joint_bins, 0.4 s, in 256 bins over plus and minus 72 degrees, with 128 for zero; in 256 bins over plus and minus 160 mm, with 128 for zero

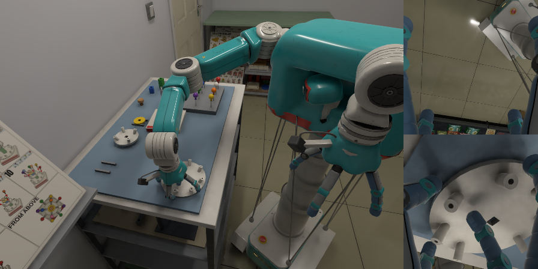R joints 73 37 -73 64 -94 92 13, 529 -236 889, -18 -9 -98, -87 -46 20, 34, tips 0 -44 123, 68 0 123, 0 3 121, -68 0 123. L joints 98 49 -69 100 -74 96 -16, 429 129 1125, 0 0 -100, 0 -100 0, 126, tips 0 73 123, 73 0 123, 0 -73 123, -73 0 123. Torso joints 478. Base. Camera 771 155 1473, -52 -57 -64, -72 70 -4

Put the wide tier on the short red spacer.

128 128 128 128 128 128 128 61 128 132 128 124 128 128 128 127 130 132 128 128 128 128 128 128 128 128 128 255 128 128 128 128 128 128 128 128 128 128 128 128 128 128 128 128
